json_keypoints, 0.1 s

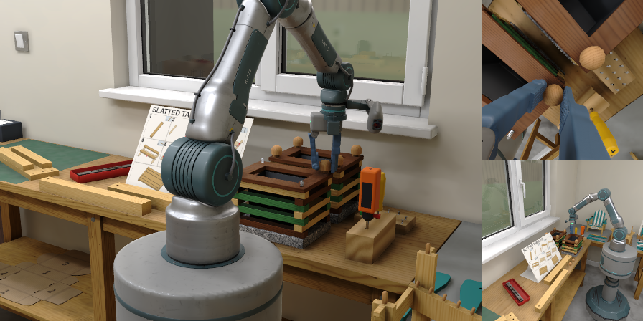R 521 -215 186, 0 1 -100, 14 -99 -1, 29. Base. Camera -1107 -351 647, 94 22 -27, 23 -97 0
{"arm": {"points": [520.8, -215.6, 305.6, 517.5, -190.3, 185.8, 524.5, -239.1, 185.4]}, "base": [0.0, 0.0, 0.000]}

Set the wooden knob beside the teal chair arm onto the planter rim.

{"arm": {"points": [518.5, -216.9, 304.4, 517.7, -197.2, 184.5, 518.5, -235.2, 184.3]}, "base": [-0.1, 0.0, 0.000]}
